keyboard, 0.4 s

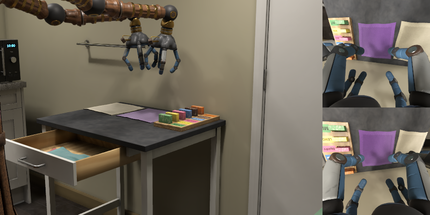R -5 245 2210, -16 98 14, -6 -15 99, 100, tips 0 -60 179, 60 0 179, 0 59 179, -60 0 179. L -103 244 2295, 16 98 -14, -99 15 -9, 99, tips 0 59 179, 60 0 179, 0 -60 179, -59 0 179. Base. Camera 1327, 0 20 98, 100 0 0

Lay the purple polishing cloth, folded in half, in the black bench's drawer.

R> f39 L> f38
